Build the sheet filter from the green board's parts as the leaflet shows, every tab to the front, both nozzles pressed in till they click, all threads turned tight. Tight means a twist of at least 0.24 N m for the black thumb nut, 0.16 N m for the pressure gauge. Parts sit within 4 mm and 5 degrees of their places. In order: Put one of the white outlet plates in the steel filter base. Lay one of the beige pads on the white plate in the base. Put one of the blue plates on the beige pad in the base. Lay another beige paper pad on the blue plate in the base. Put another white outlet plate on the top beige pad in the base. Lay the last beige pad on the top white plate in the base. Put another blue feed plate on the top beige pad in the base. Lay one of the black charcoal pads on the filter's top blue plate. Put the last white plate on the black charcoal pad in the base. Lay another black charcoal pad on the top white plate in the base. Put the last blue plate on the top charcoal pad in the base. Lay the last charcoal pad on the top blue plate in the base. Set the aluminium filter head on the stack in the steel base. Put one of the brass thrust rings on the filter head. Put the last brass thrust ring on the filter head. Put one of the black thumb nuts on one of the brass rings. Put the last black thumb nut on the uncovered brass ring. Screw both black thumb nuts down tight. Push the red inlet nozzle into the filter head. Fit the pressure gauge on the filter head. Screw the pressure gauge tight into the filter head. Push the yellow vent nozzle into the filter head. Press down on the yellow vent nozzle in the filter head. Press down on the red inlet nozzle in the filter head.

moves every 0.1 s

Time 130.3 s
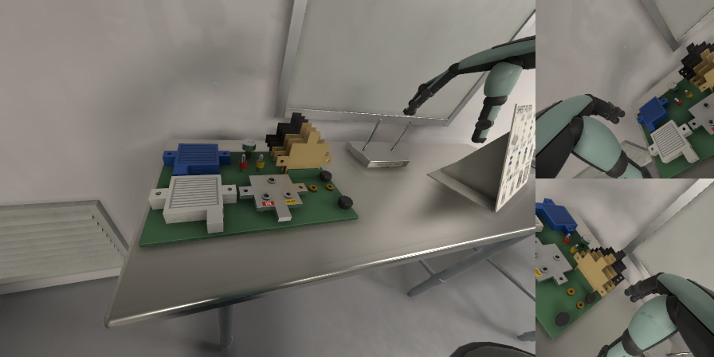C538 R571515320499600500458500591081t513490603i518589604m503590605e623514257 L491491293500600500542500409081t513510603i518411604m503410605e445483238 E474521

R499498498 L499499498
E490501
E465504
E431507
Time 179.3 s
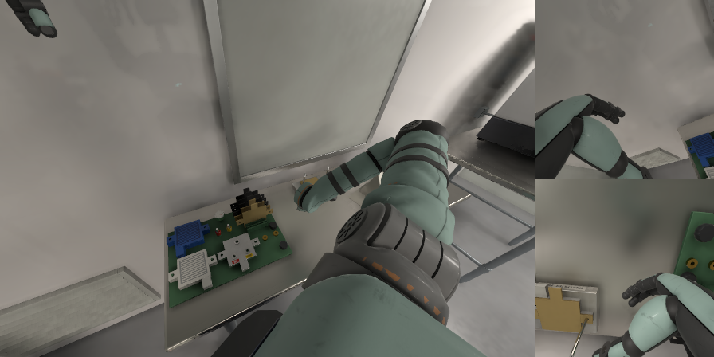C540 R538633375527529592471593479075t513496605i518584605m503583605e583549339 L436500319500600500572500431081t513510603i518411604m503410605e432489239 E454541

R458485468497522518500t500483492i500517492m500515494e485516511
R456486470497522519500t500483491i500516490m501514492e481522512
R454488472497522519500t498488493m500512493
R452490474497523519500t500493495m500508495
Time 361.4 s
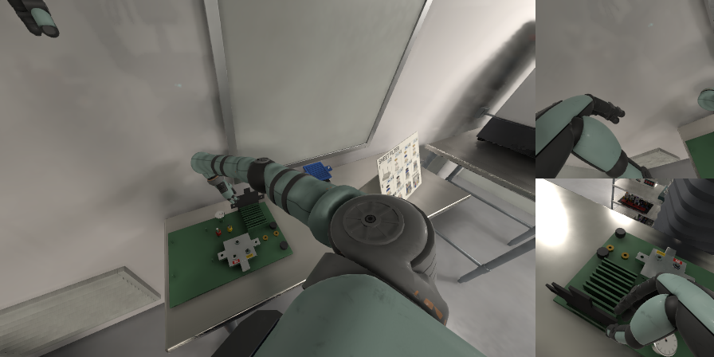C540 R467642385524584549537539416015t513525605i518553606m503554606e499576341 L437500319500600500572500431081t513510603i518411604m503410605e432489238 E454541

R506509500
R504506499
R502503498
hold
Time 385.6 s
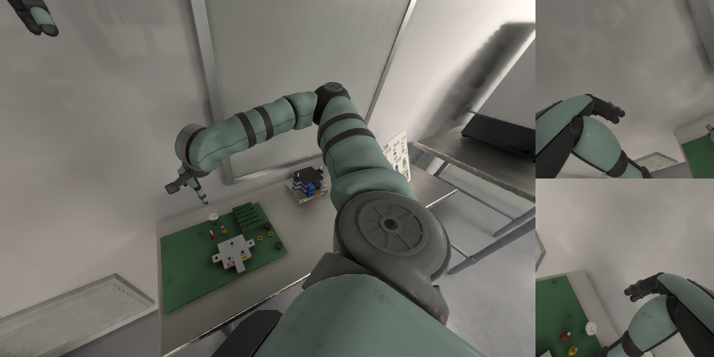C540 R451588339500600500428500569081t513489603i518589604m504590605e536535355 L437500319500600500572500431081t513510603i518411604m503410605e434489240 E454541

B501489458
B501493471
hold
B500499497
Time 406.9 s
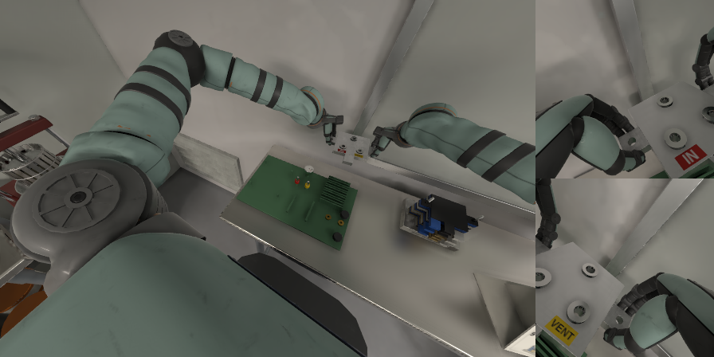C552 R586602356485599506540500592023t513521604i518556605m503556605e606550265 L554602370539590484459501409023t512479604i518444605m503444605e454535350 E533554

B496461500
B497475499
B499489499
B501492499
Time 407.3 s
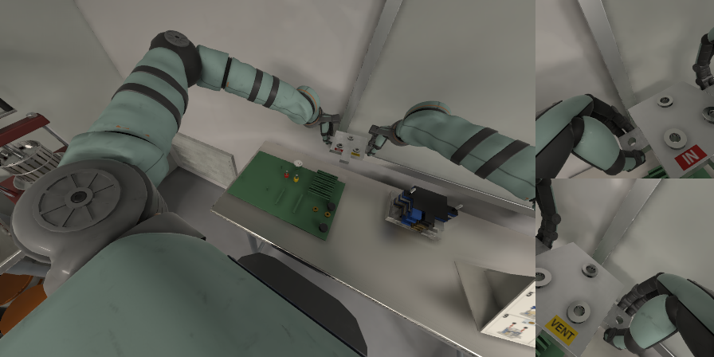C552 R584602357486599506540500592023t513521604i518556605m503556605e607550265 L552602371540590483460501409023t512479604i518444605m503444605e455536349 E533554

B503483497
B505471495
B507461492
B508451490
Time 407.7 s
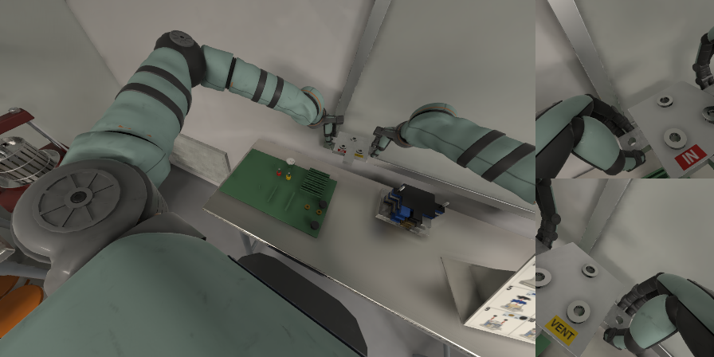C553 R588602355486599506540500592023t513521604i518556605m503556605e611550262 L556602369540590483459501409023t512479604i518444605m503444605e459535346 E533554

B509444489
B510440489
B510437488
B510437488
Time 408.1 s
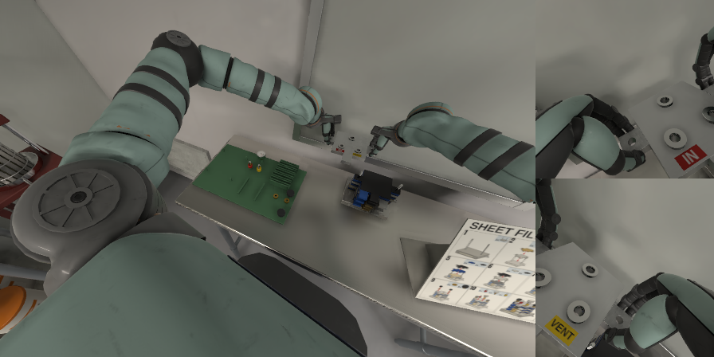C552 R585602356486599506540500592023t513521604i518556605m503556605e605550265 L553602370540590483460501409023t512479604i518444605m503444605e453535349 E533554

Lt503480494 B510441489
B509445490
B508451490
B507459492
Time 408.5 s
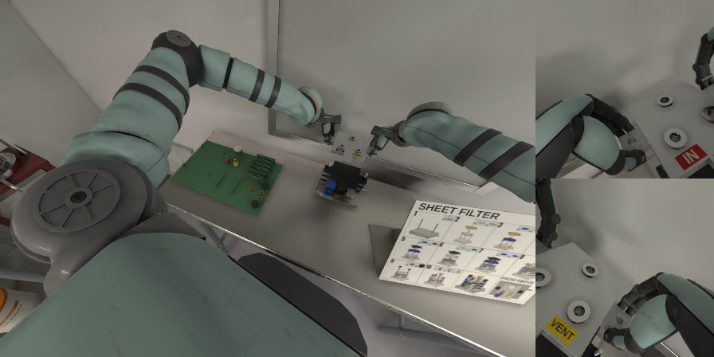C552 R585602356485599506540500592023t513521604i518556605m503556605e606550264 L553602370540590483459501409023t513480604i518445605m503444605e453535349 E533554

B505470494
B503482497
hold
hold
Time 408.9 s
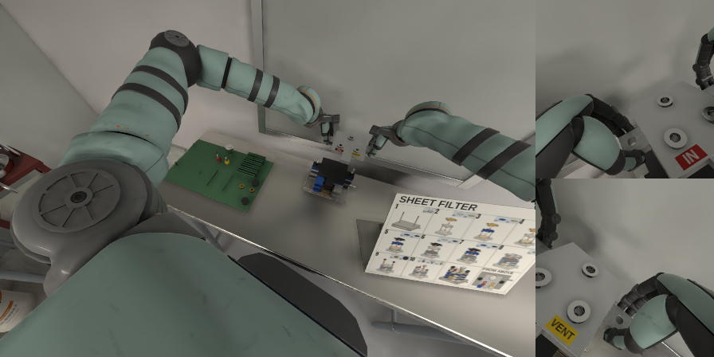C552 R584602357485599506540500592023t513521604i518556605m503556605e607550264 L552602371540590483459501409023t513480604i518445605m503444605e454535348 E533554

hold
hold
hold
R505498496500500501500
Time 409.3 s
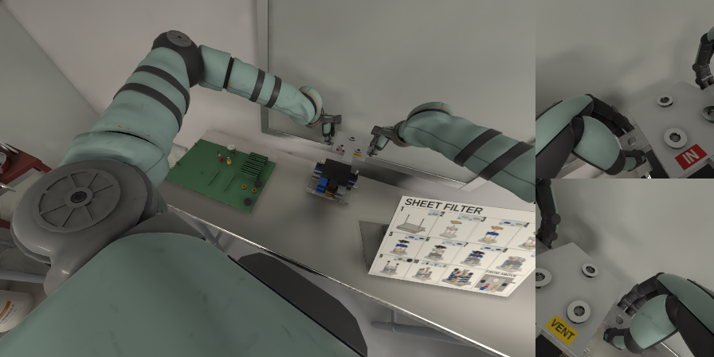C553 R586602356486599506540500592023t513521604i518556605m503556605e610550262 L554602370540590483459501409023t513480604i518445605m503444605e458535347 E533554

hold
hold
hold
hold
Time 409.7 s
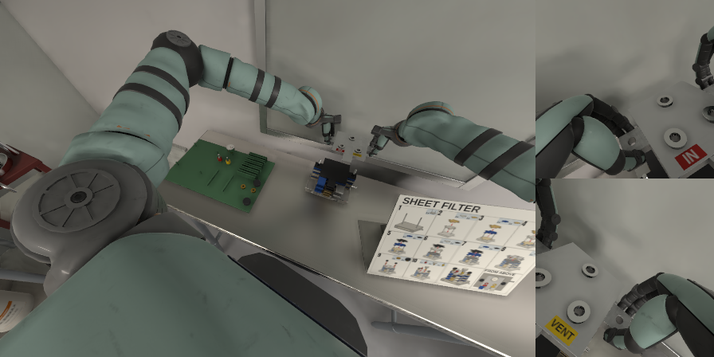C552 R585602356485599505540501592023t513521604i518556605m503556605e609550263 L553602370540590483459501409023t513480604i518445605m503444605e457535347 E533554

Re498493503
Re497478503
Re493469506 Le503499500
Re490466508
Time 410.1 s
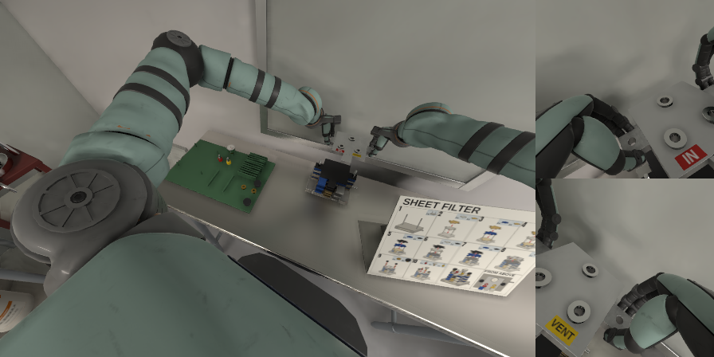C552 R585603356485599506540501592023t513521604i518556605m503556605e608542264 L553603370540590483459501409023t513480604i518445605m503444605e457535347 E533554

Re487470509
R499496498e485470508
Re483473508
Rt500520494m501494498e482477509
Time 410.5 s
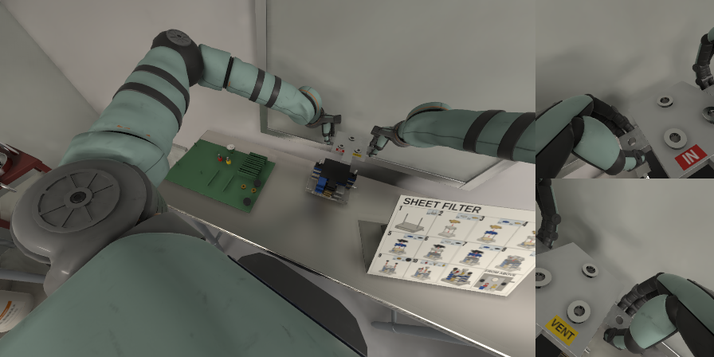C552 R585602356485599506540501592023t513521604i518556605m503556605e602528267 L553602370540590483459501409023t513480604i518445605m503444605e458535347 E533554

R500497498
hold
hold
R501505499e497506504 L501504499
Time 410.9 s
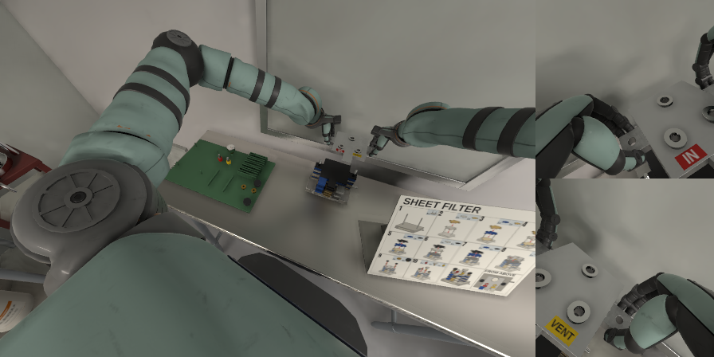C552 R585603357485599506540501592023t513521604i518556605m504556605e600525268 L553603370540590483459501409023t513480604i518445605m503444605e458535347 E533554

R500513500e497511505 L500511501500500501500
R498521501500500501500e496517508 L498519503t501480494
R499524503 L498523503500501501500
R499520502500500501500 L499519503
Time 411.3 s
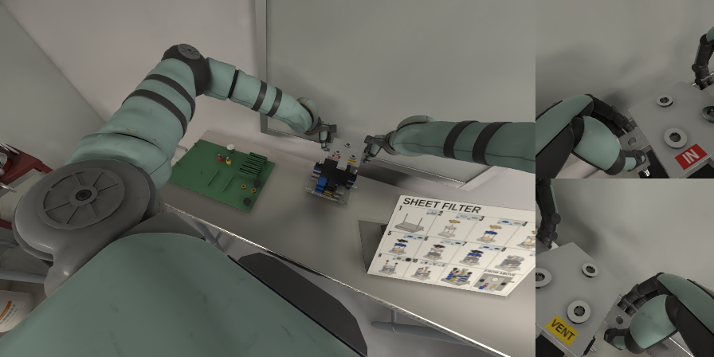C552 R585613358484599505540502592023t513521604i518556605m504556605e598531271 L553612372538591482459500409023t513480604i518445605m503444605e459540348 E533554

R499511500 L499511501
R500504498 L499503498
hold
hold
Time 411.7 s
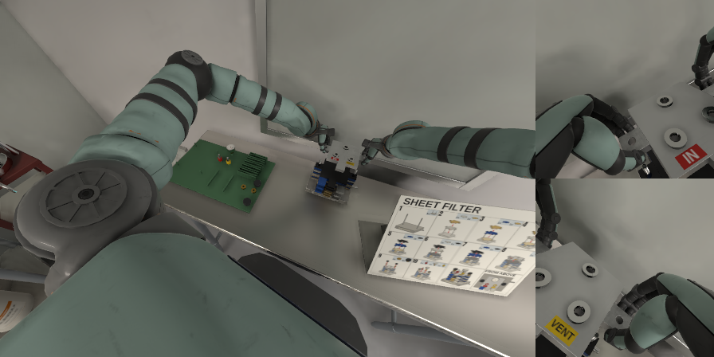C552 R585615358484599505540502592023t513521604i518556605m504556605e598534272 L553614372539591483459500409023t513480604i518445605m503444605e460543348 E533554

L499498498
hold
hold
R499504498t502520494i499487496 L500504499
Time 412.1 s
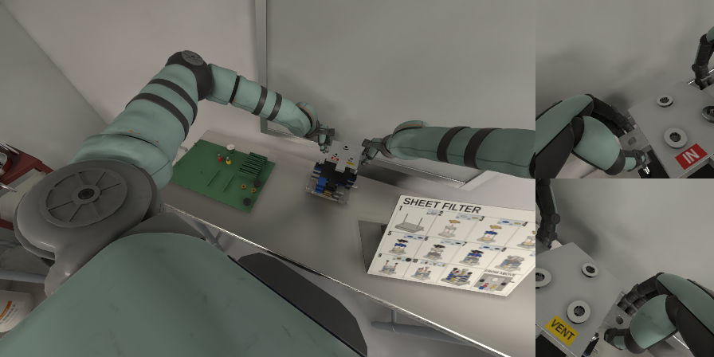C552 R585615359484599505540502592023t513521604i518556605m504556605e598534272 L553615373539591483459500409023t513480604i518445605m503444605e460543348 E533554

R499510498 L499510499
R500516498 L499516498
R500520498 L499520498
R499517498 L499517498
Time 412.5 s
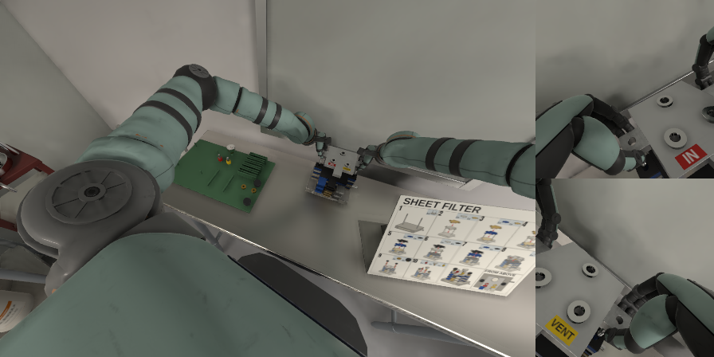C552 R585624359484599505540502592023t513521604i517556605m504556605e597540273 L553623373538591482459500409023t513480604i518444605m503444605e461549348 E533554

R499509498 L499510498
R500503497 L499503498
hold
hold
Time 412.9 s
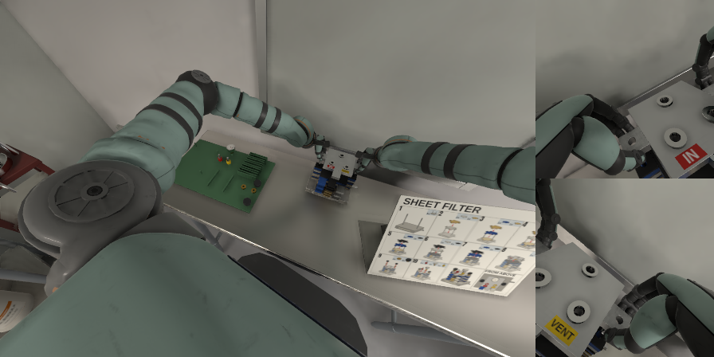C552 R585626359484599505540502592023t513521604i517556605m504556605e596542273 L553626373539591483459500409023t513480604i518444605m503444605e461552348 E533554

R500499497 L499499498501499500500
R500501498 L499501498
R500502498 L499503498
R500503497501499499500 L499504498
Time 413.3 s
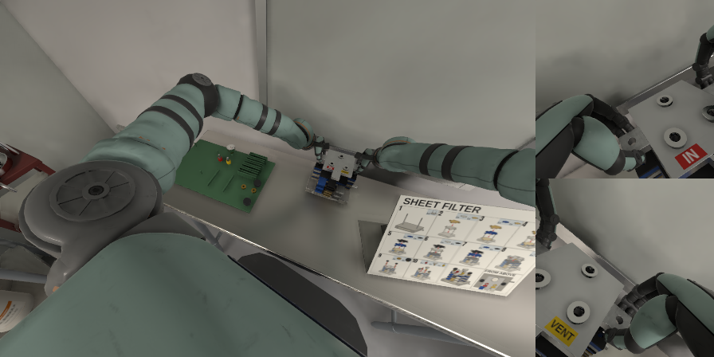C552 R585627359484599505540501592023t513521604i517556605m504556605e596543273 L553627373539591484460501409023t513480604i518444605m503444605e461553348 E533554

R500504497 L499504498
R500504497500500500500 L499503498
R500502497 L499501498
R499500498 L499500498
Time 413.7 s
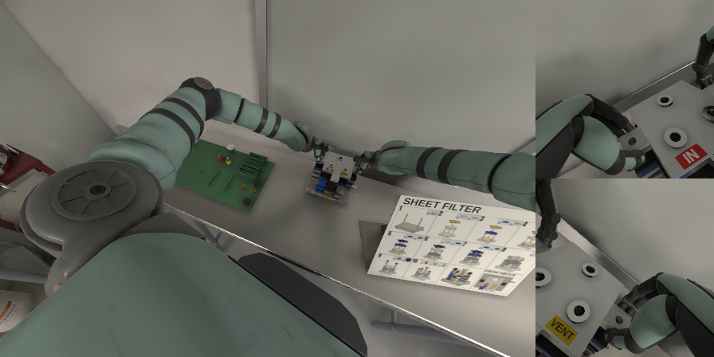C552 R585630359484599505539501592023t513521604i517556605m504556605e596545274 L553629372539591484459501409023t513480604i518445605m503444605e461555347 E533554

hold
hold
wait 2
R500497497
R501497496 L500497498
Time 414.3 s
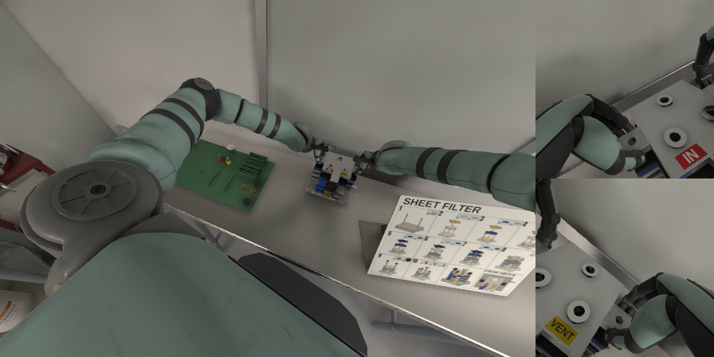C552 R585630359484599505539501592023t513521604i517556605m504556605e596545274 L553630372539591484460501409023t513480604i518445605m503444605e461555347 E533554

hold
L500497498
hold
hold
R500501497 L499501498
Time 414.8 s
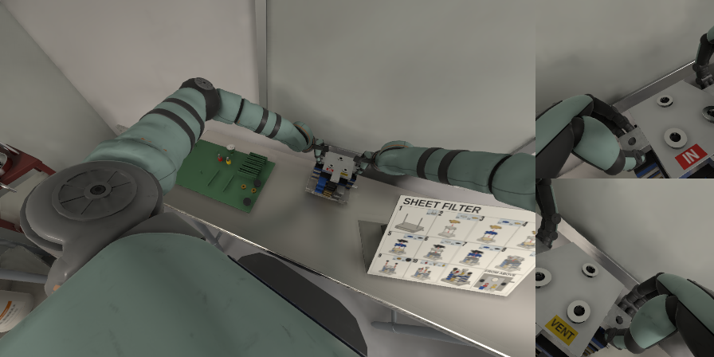C552 R585630358484599506539501592023t513521604i517556605m504556605e596545274 L553630372539591484460501409023t513480604i518445605m503444605e461555347 E533554

R500505497 L499505498
R500509497 L499509498
R500511497e495510503 L499511499
R500509498 L499509499
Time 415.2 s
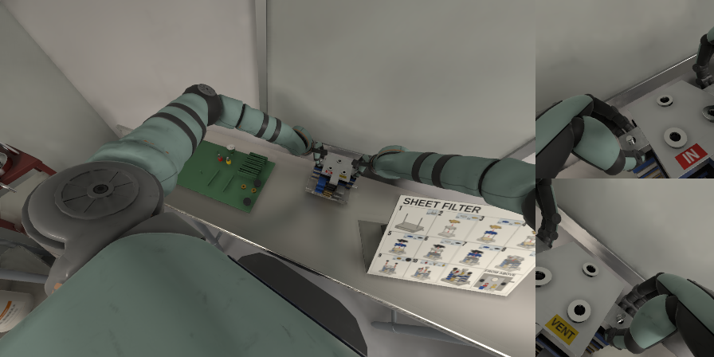C552 R585634359484599506539501592023t513521604i517556605m504556605e595548275 L553633373539591484459501409023t513480604i518445605m503444605e462559347 E533554

R500508498 L499508498
R500509498 L500509499
R500510498t500515496i500490497m500495499 L500510499t500485496i499511497m500505498
Rt500505499i500496499m500498500 Lt500495499i500504499m500502499
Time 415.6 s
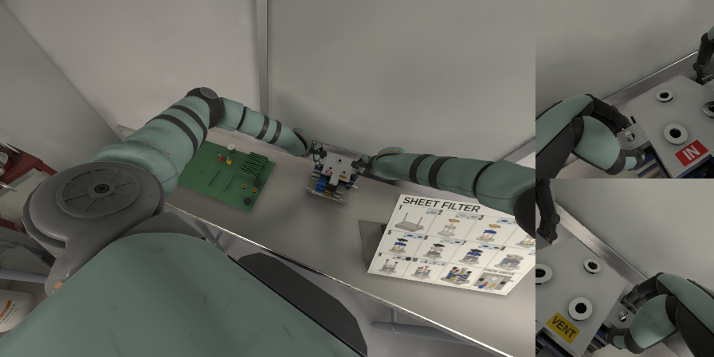C552 R586636359484599506539501592018t513524604i517555605m504554604e595550276 L553635373539591484459501409021t514479604i518444606m503447604e463560348 E533554

Rt500499500i500499500m500501500 Lt500501500i500499500m500499500
Rt500496500i500503500m500505501 Lt500502500i500499500m500495502
Rt500496500i500504500m500507501 Lt500502500i500498500m500493502
Rt500496500i500504500m500507502 Lt500502500i500498500m500493502
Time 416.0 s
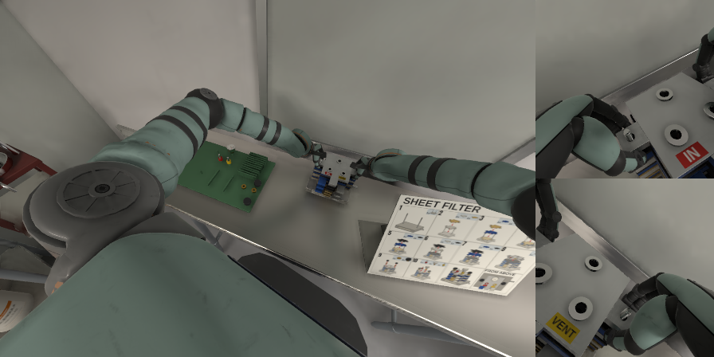C552 R585637358485599506539501592023t513520604i517557605m504554603e595550275 L553636373539591484460501409024t514481604i518442606m504447603e463561347 E533554

Rt500494500i500507500m500511502 Lt500505500i500493500m500489502
Rt500492500i500509500m500515502 Lt499508500i500490500m500484502
R500500499m499517502 Li500492500m500482502
Rm499509500 Lt499504500m500492500
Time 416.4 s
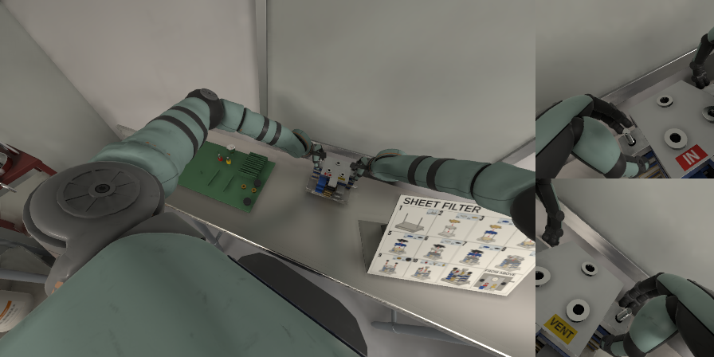C552 R585637358484599505539501592044t513512604i517567605m504570605e594551275 L553636372539591484459501409045t513488604i518433606m504430605e462561347 E533554

Rm499500500 Lm499500500
Rm500497500 L499498498m500503500
Ri501500500m500497500 Lm500503500
hold
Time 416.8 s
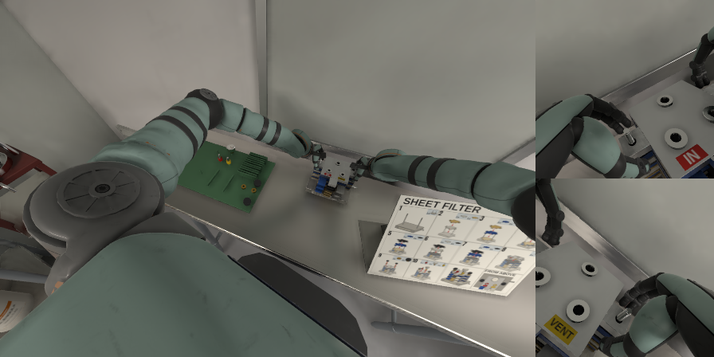C552 R585637358484599505539501592045t513511604i518567605m503568605e594550275 L553636372539591484459501409045t513489604i518432606m503432605e462561347 E533554

hold
hold
hold
R500493498 L500493498e503494501
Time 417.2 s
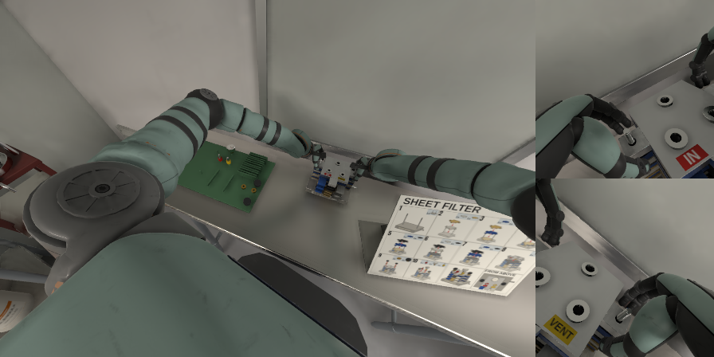C552 R585637358484599505539501592045t513510604i518567605m503568605e594550275 L553636372539591484459501409045t513489604i518432606m503432605e462561347 E533554

R499485498 L500486498e502488502
R499473497 L500476498e500482503
R500462497 L496470498500498500500t500497500i499503500m500503500
R501453494499501501500 L480480493499490504500t500495500i499505500m500505500
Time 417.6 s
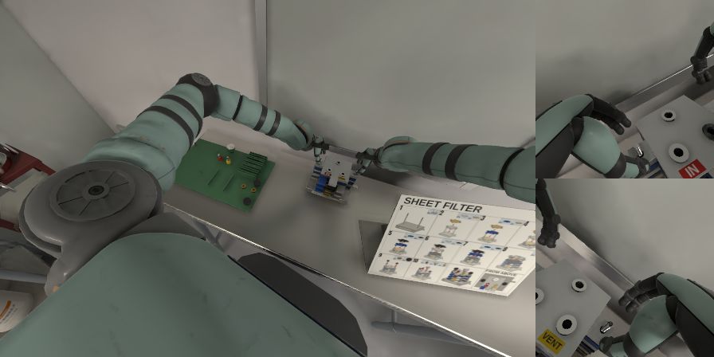C552 R585623358484599506540501592045t513510604i518567605m503568605e596542273 L551626372539591485463501407042t513488604i518433606m503434605e460553348 E533554

R502447490498501502500e509462490 L463494489498481508500i500506500m500505500
R503448484497502504500 L456505487498478509500t500499500i500501500m500501500
R506451477495504505500 L455511487498477509500t500495499i500505499m500502499
R510457468494505507500 L456515487498477510500t500499500i500501499m500501500e492501500
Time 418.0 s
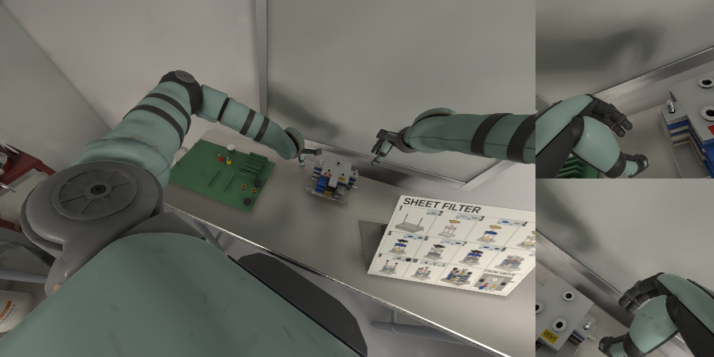C552 R588602351479598502544508590045t513510604i518567605m503568605e603525266 L532630367531595494495495400033t513484604i518438605m503437605e453552348 E533554

R514462462494504508500 L457516488498477510500t500496500i500505499m500502500e496501500
R518467459494504507500 L457518488499477510500t501490499i500507499m500504500
R520469457496504505500 L458517488499478510500t500500501i500499500m500501500
R522474456e519481459 L461516489498480509500t500502500
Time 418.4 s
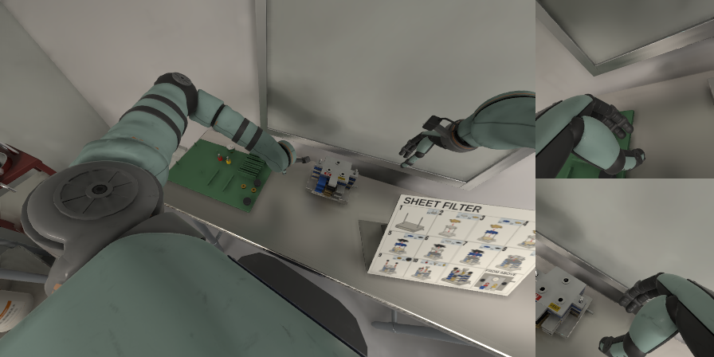C552 R595588333471596498548516586045t513511604i518567605m503568605e612514249 L513637363519598500529494405026t513479604i518442605m503440605e449553348 E533554

R524477456498501500500 L466515490498483508500i500495501e493517497
R525479456499502497500 L474512491499486506500e481537492
R526483455500501494500 L479511493499489505500t500501500m500499500e473553485
R526487454500501490500 L479511494500489505500e471563476
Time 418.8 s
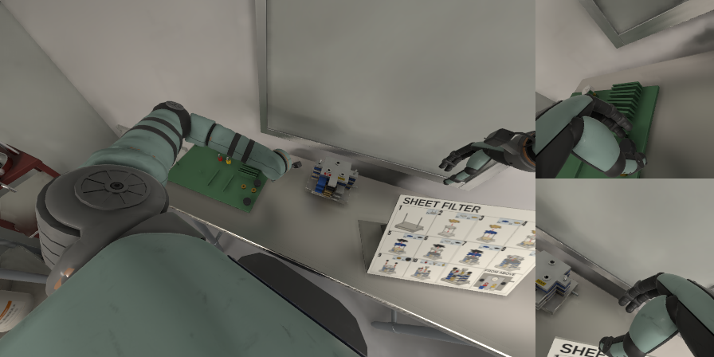C552 R607581314477597499551512585045t513510604i518567605m503568605e618507229 L502643360510599500548495412032t513483604i518438605m503439605e441567344 E533554

R526490453500501488500 L477511494500488505500e473569466
R524498453500500486500 L472514493500486505500e478576452
R521506455500500485500e509513459 L469518493500485506500e486572444
R514510468499501489500e508515474 L473517494500487506500e495548456
